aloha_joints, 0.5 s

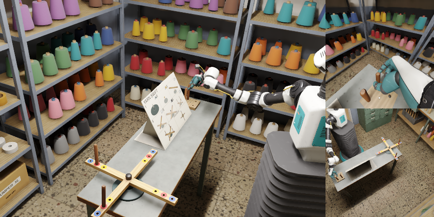R joints 31 44 72 7 -66 91, 554 -651 119, 57 1 -82, 2 -100 0, 16, tips 15 25 124, 15 69 126, 7 43 74, -10 40 66, -21 39 60. Torso joints 354. Base. Camera 619 1161 1044, 5 -85 -52, -99 -9 6
[0.533, 0.761, 1.251, 0.130, -1.158, 1.585, 0.17, 0.015, 0.025, 0.124, 0.015, 0.069, 0.126, 0.007, 0.043, 0.074, -0.010, 0.040, 0.066, -0.021, 0.039, 0.060, 0.354, 0.000, 0.000, 0.000]

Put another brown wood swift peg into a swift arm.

[0.532, 0.760, 1.250, 0.127, -1.156, 1.587, 0.08, 0.015, 0.030, 0.124, 0.015, 0.061, 0.125, 0.007, 0.043, 0.074, -0.011, 0.040, 0.066, -0.020, 0.039, 0.060, 0.354, 0.000, 0.000, 0.000]
